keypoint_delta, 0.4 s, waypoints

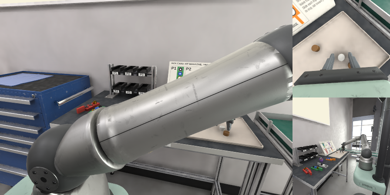R 356 357 614, 39 86 34, 65 0 -76, 44. Base. Camera 385, 0 35 94, 100 -1 0

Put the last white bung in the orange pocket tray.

R500501500525500470473500530 B500500500
